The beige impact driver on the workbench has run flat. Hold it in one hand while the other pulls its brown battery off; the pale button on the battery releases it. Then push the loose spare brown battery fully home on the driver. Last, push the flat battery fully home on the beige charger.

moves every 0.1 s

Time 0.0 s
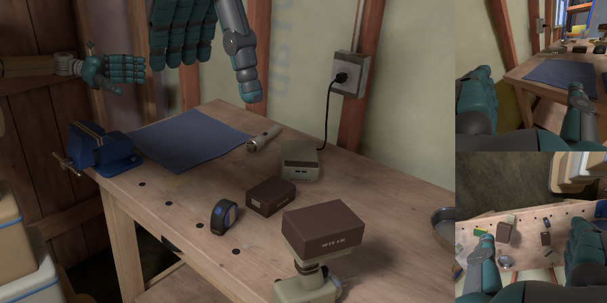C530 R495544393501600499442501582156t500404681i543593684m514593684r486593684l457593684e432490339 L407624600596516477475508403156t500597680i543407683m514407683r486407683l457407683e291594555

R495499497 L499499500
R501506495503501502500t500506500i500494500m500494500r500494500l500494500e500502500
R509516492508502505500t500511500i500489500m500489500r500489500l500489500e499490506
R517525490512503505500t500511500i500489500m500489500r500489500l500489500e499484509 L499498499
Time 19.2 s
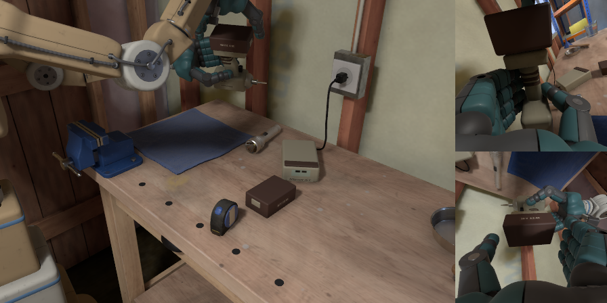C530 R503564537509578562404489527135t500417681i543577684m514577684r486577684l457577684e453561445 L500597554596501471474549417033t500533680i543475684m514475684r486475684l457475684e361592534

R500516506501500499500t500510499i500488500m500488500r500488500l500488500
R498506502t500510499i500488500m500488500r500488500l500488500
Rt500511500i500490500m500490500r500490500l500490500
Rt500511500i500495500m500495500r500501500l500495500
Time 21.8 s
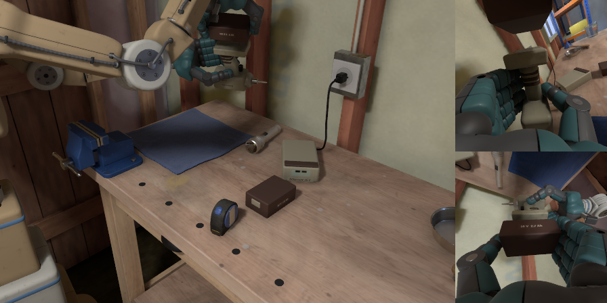C530 R503560535509578562404490527106t500431680i543563683m514563683r486563683l457563683e454560444 L500596554596501471474548416033t500533680i543475684m514475684r486475684l457475684e361592534

R497497494500501500500r500490500
R496497483499502501500
R496506472497504502500
R497521465496505502500
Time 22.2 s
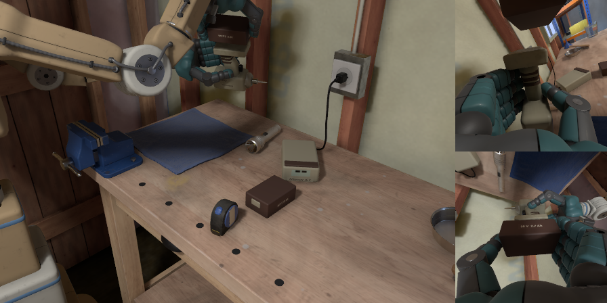C530 R502562529510579560406489531106t500431680i543563683m514563683r486563683l457563683e454563440 L500596554596501471474548416033t500533680i543475684m514475684r486475684l457475684e361592534

R498533463495506502500
R497538464495507503500
R496539468495508503500
R496541470494508503500
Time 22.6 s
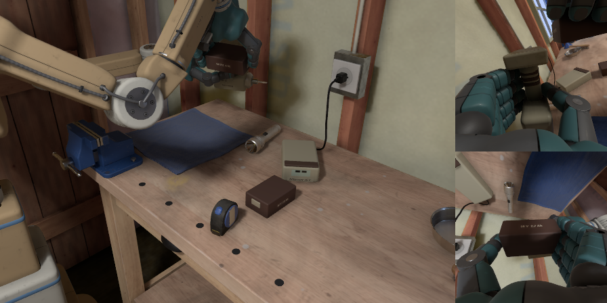C530 R501579513513584553410488542106t500431680i543563683m514563683r486563683l457563683e450576429 L500596554596501471474549416033t500533680i543475684m514475684r486475684l457475684e361592535

R495542472494507503500
R494543473494507503500
R494543475494508503500
R494543476494508503500
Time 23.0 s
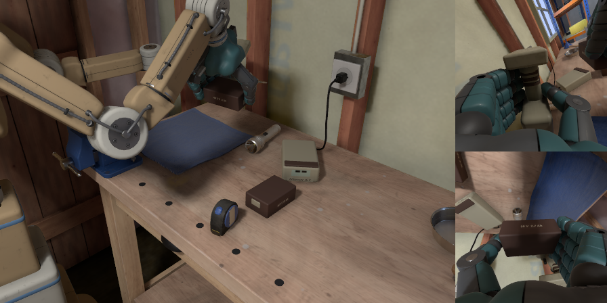C530 R500599501515588544416488553106t500431680i543563683m514563683r486563683l457563683e443587422 L500596554596501471474549416033t500533680i543475684m514475684r486475684l457475684e361592535

R494544477494507503500
R495545478494507503500
R495545479494507503500
R495545479495507503500
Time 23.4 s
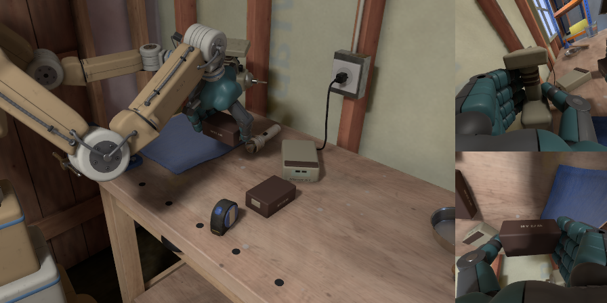C530 R498620491515593535423489563106t500431680i543563683m514563683r486563683l457563683e434596417 L500596554596501471474549416033t500533680i543475684m514475684r486475684l457475684e361592535

R495544481496506502500
R497539485497505501500
R497532491498503501500
R497524496
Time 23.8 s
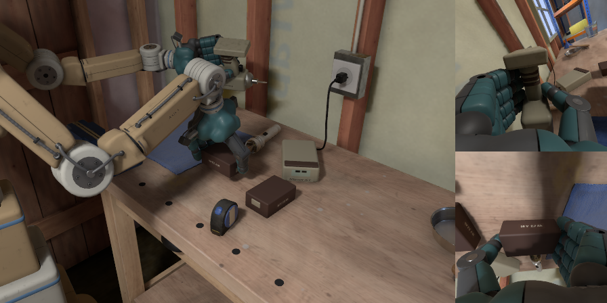C530 R497639484515595529428490569106t500431680i543563683m514563683r486563683l457563683e427601413 L500596554596501471474549416033t500533680i543475684m514475684r486475684l457475684e361592535

R498515499
R498509500
R498504500
hold
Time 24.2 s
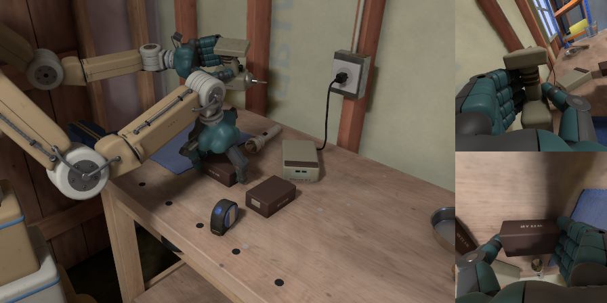C530 R497645484515595529428490569106t500431680i543563683m514563683r486563683l457563683e425602413 L500596554596501471474549416033t500533680i543475684m514475684r486475684l457475684e361591535

hold
hold
R499499500500500500500t500511501i500495500m500495500r500495500l500495500
R499498500t500499500i500499500m500499500r500499500l500499500
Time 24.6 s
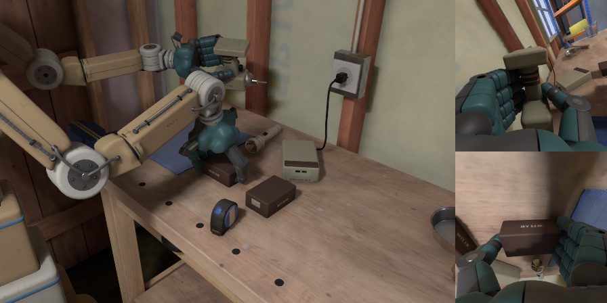C530 R497645484515595528428491569107t500430680i543563683m514563683r486564683l457563683e425602414 L500596554596501471474549416033t500533680i543475684m514475684r486475684l457475684e362591535

Ri500501500m500501500r500501500l500501500
Rt500499500i500501500m500501500r500501500l500501500
Ri500502500m500502500r500502500l500502500
R498496499t500499500i500502500m500502500r500503500l500502500
R498487499t500493500i500508500m500510500r500510500l500510500
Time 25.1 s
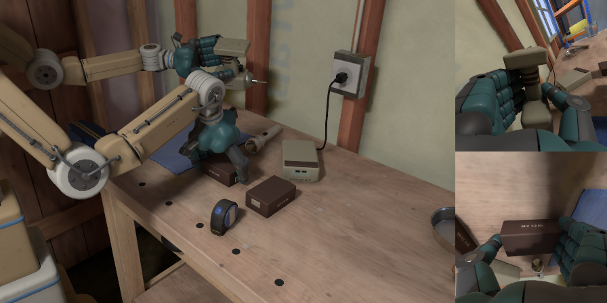C530 R497644484515595528428491569114t500427680i543567683m514567683r486567683l457567683e425602414 L500596554596501471474548416033t500533680i543475684m514475684r486475684l457475684e362591535

R499477498t500491500i500508500r500511500
R505469492t500494501m500506500r500508500l500506500
R512467483500501499500t500499500i500502500r500502500
R521473473500501498500
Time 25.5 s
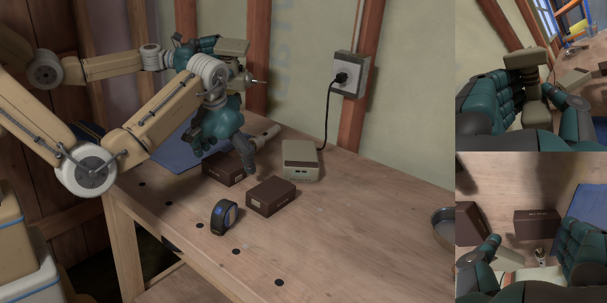C530 R501632479517594529429492569127t500421680i543574683m514574683r486574683l457574683e431599410 L500596554596501471474548416033t500533680i543475684m514475684r486475684l457475684e362591535

R528481465500501497500t500502500
R531487462500501497500
R530490461500501496500
R530491461501501496500
